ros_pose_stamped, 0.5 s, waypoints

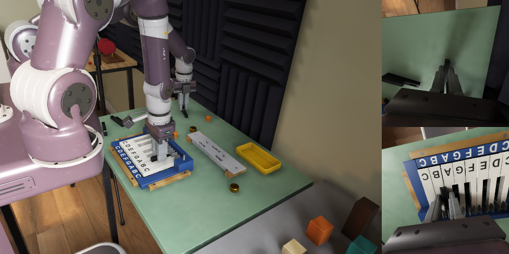R 321 -56 40, 0 0 -100, -1 100 0, 21. L 577 227 25, 0 0 -100, 97 -26 0, 11. Base. Camera 16 -668 541, 48 71 -50, 84 -54 5
right_pose: {position: {x: 0.3209, y: -0.0556, z: 0.0399}, orientation: {x: -0.007, y: 1.000, z: 0.002, w: 0.000}}
right_gripper: {position: 0.0209}
left_pose: {position: {x: 0.5765, y: 0.2274, z: 0.0253}, orientation: {x: -0.793, y: -0.609, z: 0.002, w: 0.001}}
left_gripper: {position: 0.0115}
base: {forward: 0.0000, left: 0.0000, turn_left: 0.000}

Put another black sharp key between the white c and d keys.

right_pose: {position: {x: 0.3210, y: -0.0555, z: 0.0469}, orientation: {x: -0.006, y: 1.000, z: 0.002, w: -0.001}}
right_gripper: {position: 0.0160}
left_pose: {position: {x: 0.5766, y: 0.2276, z: 0.0334}, orientation: {x: -0.793, y: -0.609, z: 0.002, w: 0.001}}
left_gripper: {position: 0.0072}
base: {forward: 0.0001, left: 0.0000, turn_left: 0.000}
